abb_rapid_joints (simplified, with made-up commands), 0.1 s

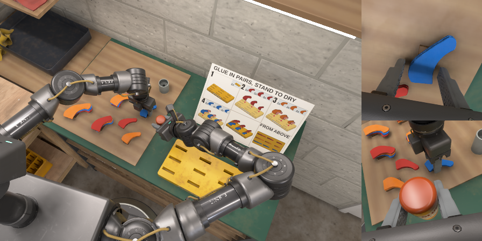R joints 96 53 -115 125 -20 -9 -94, 498 -147 159, 33 69 -64, 90 -43 0, 39. L joints 90 -17 -122 47 -66 21 -33, 588 -37 33, 0 0 -100, -19 -98 0, 52. Torso joints 774. Base. Camera 75 -356 1116, 43 12 -90, 29 -96 1
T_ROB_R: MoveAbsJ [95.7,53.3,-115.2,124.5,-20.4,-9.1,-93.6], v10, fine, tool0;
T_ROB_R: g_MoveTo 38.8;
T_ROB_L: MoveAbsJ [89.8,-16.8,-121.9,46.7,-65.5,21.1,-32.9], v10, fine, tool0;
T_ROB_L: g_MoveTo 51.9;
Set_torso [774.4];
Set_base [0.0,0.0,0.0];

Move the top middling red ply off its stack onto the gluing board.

T_ROB_R: MoveAbsJ [95.7,53.3,-115.2,124.7,-20.4,-9.2,-93.5], v10, fine, tool0;
T_ROB_R: g_MoveTo 28.9;
T_ROB_L: MoveAbsJ [92.2,-15.5,-119.9,50.0,-67.0,20.8,-32.0], v150, fine, tool0;
T_ROB_L: g_MoveTo 58.9;
